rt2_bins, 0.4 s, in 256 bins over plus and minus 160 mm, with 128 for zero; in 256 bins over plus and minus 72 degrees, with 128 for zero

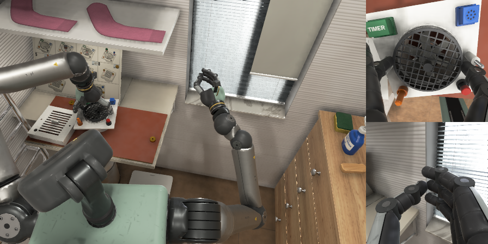R 635 -261 230, 95 30 10, 30 -95 7, 0, tips 0 -8 144, 23 2 146, 0 6 147, -23 2 146. L 560 173 100, 13 0 -99, -16 -99 -3, 98, tips 0 60 145, 23 -86 142, 0 -56 147, -23 -80 145. Base. Camera -184 -181 944, 63 -1 -77, 2 -100 2

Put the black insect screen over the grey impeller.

0 128 128 128 128 128 128 255 128 128 128 128 128 128 128 128 128 128 128 128 128 128 124 128 128 128 87 128 133 128 128 129 129 128 120 129 128 128 128 128 128 128
